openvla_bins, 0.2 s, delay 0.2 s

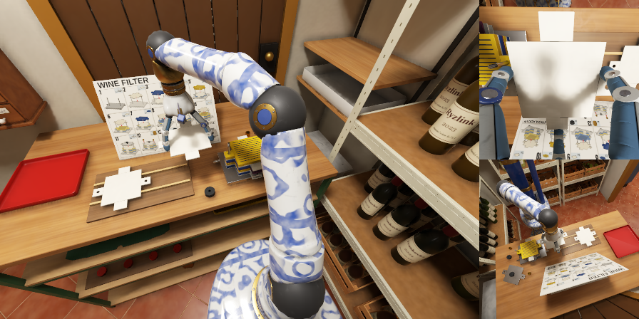R -173 -82 633, 2 70 72, -98 -14 16, 142, tips 0 -83 145, 68 36 148, -68 39 146. Base. Camera 592, 0 -67 -74

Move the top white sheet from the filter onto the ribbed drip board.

116 154 152 128 129 128 230 128 128 128 128 128 128 128 128 128 128 128 128
